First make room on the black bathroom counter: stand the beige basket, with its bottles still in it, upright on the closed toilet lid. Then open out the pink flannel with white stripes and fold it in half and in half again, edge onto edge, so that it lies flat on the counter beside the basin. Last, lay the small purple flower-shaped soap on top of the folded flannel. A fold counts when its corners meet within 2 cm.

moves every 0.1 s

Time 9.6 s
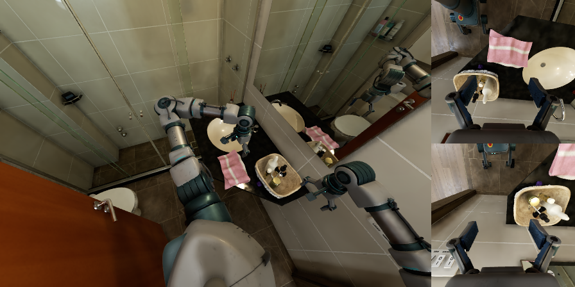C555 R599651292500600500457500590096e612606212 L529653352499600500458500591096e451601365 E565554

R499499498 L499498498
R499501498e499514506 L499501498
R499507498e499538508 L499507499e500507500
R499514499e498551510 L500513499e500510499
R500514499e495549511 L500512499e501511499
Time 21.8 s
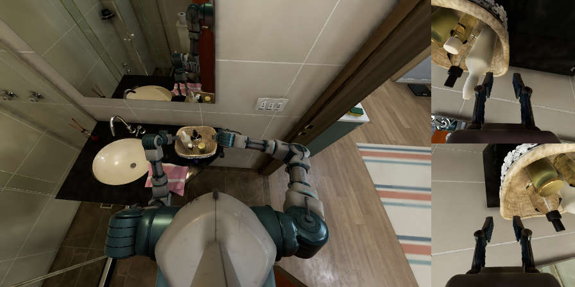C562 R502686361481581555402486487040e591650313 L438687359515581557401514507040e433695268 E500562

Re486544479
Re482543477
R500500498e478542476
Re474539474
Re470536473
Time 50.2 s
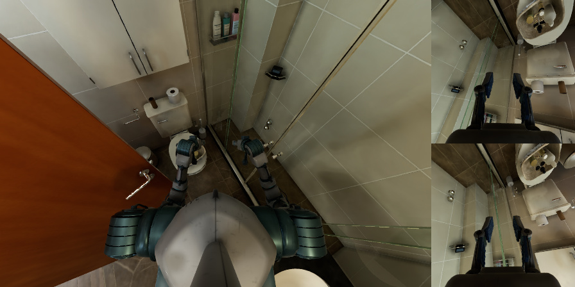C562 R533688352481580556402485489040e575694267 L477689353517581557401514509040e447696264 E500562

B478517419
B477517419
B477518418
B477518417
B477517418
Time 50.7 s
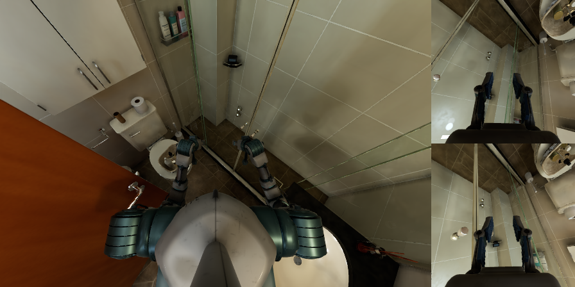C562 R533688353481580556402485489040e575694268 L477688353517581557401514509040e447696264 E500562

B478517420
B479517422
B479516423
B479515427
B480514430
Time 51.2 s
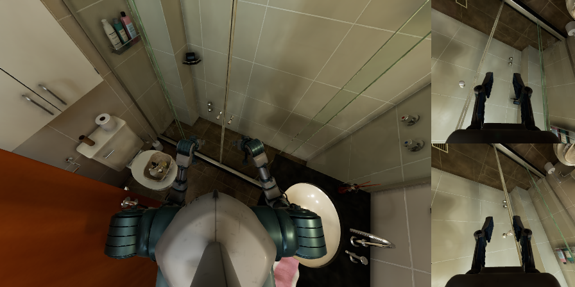C562 R534688352481580556402485489040e576694267 L477689353517581557401514509040e448696264 E500562

B482514433
B483513438
B484512443
B485510448
B487509454
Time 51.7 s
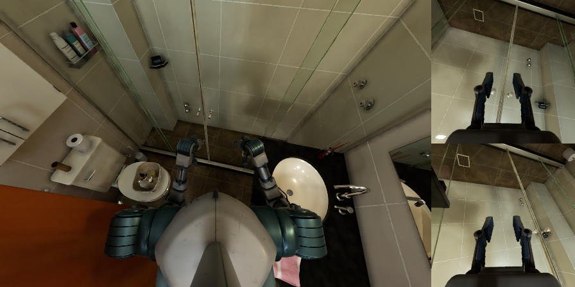C562 R534688353481580557402485489040e576694267 L477688353517581557401514509040e448696264 E500562

B489508460
B490507466
B492506472
B494505479
B496503485
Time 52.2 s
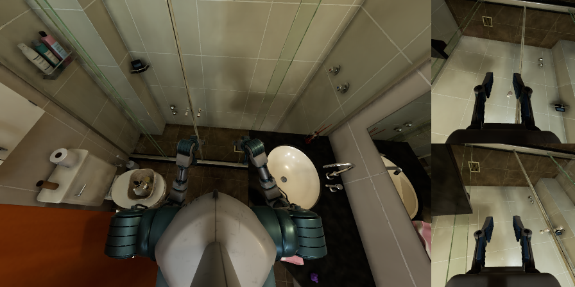C562 R534688353481580557402485489040e576694268 L477688353517581557401514509040e448696265 E500562

B498501492
B499500496
B499500495
B500499489
B500499482
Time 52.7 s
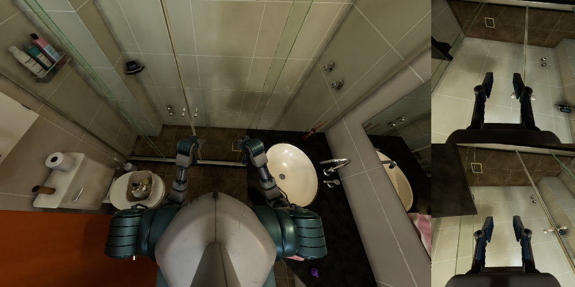C562 R534688353482580557402485489040e577694267 L478688353517581557401514509040e449696264 E500562

B499499475
B498499469
B498498463
B498498457
B498498451
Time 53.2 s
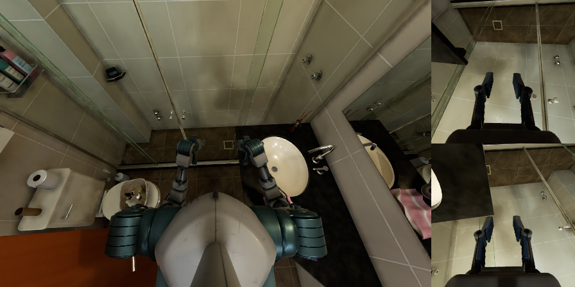C562 R534688352482580557402485489040e577694267 L478688353517581557401514509040e449696264 E500562

B498498446
B498497442
B498497437
B497497433
B497497429
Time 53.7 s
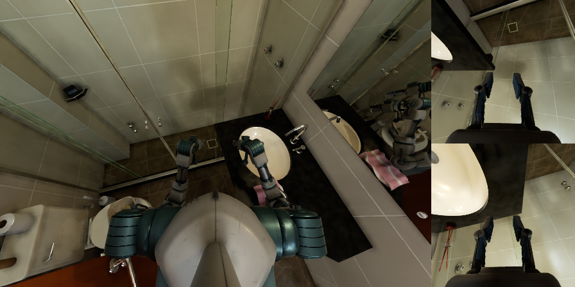C562 R534688352481580556402485489040e577694267 L478689352517581557401514509040e448696264 E500562

B497496426
B497496423
B496497421
B496497419
B497496418
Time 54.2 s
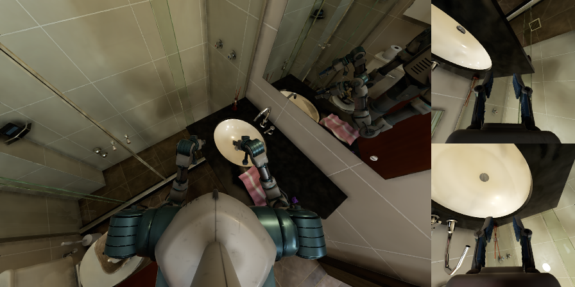C562 R534688352481580556402485489040e576694267 L477689352517581557401514509040e448696264 E500562

B497496418
B496496417
B496496417
B497496418
B497497419
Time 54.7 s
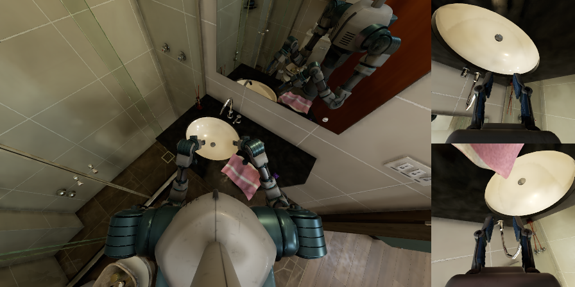C562 R534688352481580556402485489040e576694267 L477688353517581557401514509040e448696264 E500562

B497497421
B497497424
B497496427
B497497430
B497497434
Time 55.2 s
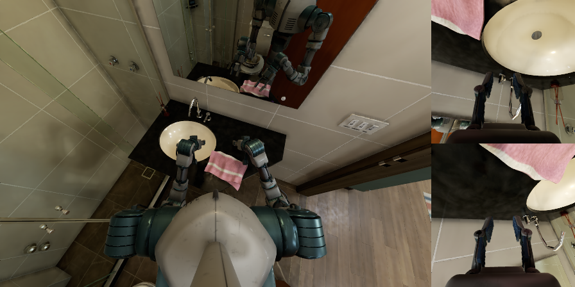C562 R534688352481580556402485489040e576694267 L477688353517581557401514509040e448696264 E500562

B497497438
B497497442
B498498447
B498498453
B498498458
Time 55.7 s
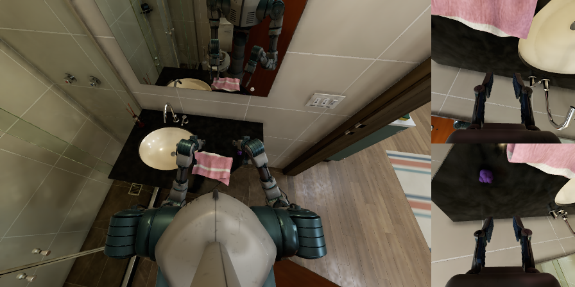C562 R534688352481580557402485489040e576694267 L477688353517581557401514509040e448696264 E500562

B499498464
B499499470
B499499476
B499499482
B500499489
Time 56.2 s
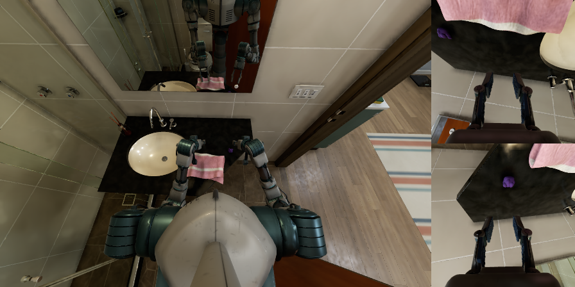C562 R534688352481580557402485489040e576694267 L477688353517581557401514509040e448696264 E500562

hold
hold
hold
hold
hold
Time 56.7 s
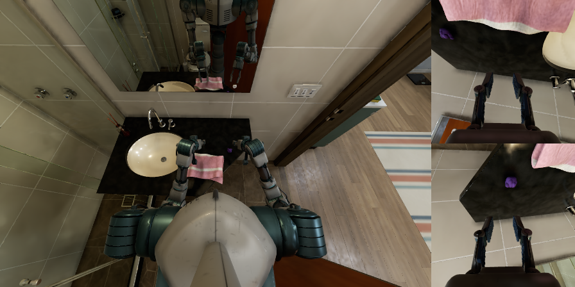C562 R534688352482580556402485489040e576694267 L477688353517581557401514509040e448696264 E500562

hold
R495501492498497498500 L496501492498504502500
R491505484495493496504 L492505484495507504503
R488507478493490494500 L488507478493510505500
R485509474491489493506 L486508475491513506504
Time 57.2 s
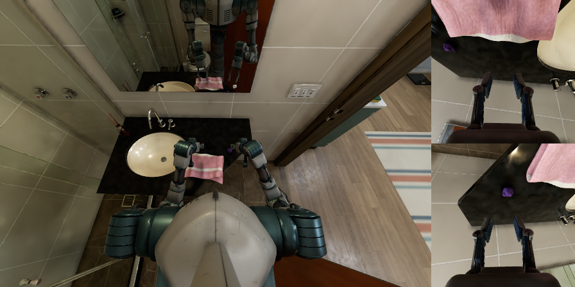C562 R530691347481585549402489481044e577693267 L474691347518585550402510518043e444697263 E500562

R484510473490488493500 L485509474490514507500
R484509473490488493500 L485510473490514508503
R485509474491488493500 L486509474491513507500e467497502
R485509474491488493504 L487508474491513507500e440489511
R484509473490488493500e507493515 L485508474490513507500e431481515
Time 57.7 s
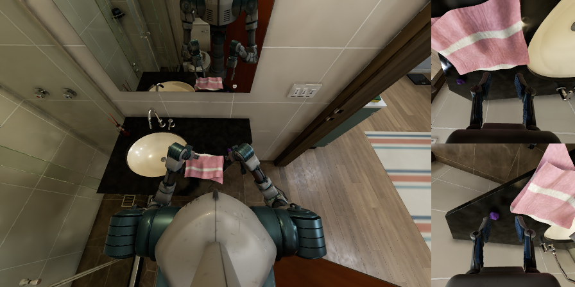C562 R522697332484594530408497460050e575693270 L467697333515594530409501542049e425695264 E500562

R484509473490488493500e522484527 L484509473490513507504e440478512
R486510474490488493500e524479532 L485509473490513507500e452479509
R488510473490488493505e516479532 L486509473489514507500e461479507
R488509473490488493500e508481529 L486509473489514507500e467480506
R487509474490488494500e501484526 L486509474490513507503e471481505
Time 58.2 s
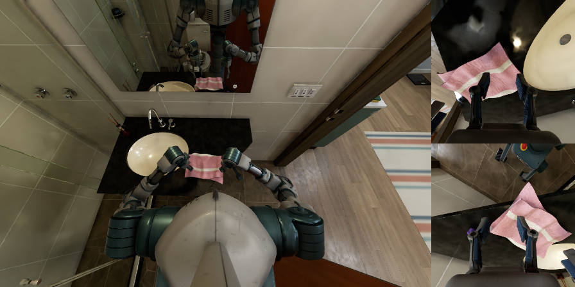C562 R514703318494599510420502440055e584684285 L459703318506599509423499563053e400684268 E500562

R489507479491490495500e497488520 L489507478492511505500e479485504
R492504484494493496500e496492515 L492504484494508504500e486489503
R496501491e498495508 L497501491e493494502
R500500496498499500500 L500499496499501501500
hold
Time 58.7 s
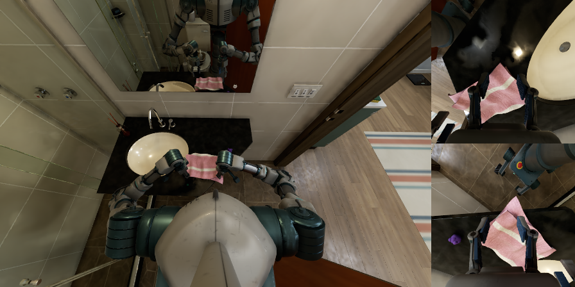C562 R511706311501600500427500431055e583680291 L455705311500600500431500572056e393679269 E500562

L501499499
hold
hold
L502499499
hold
hold
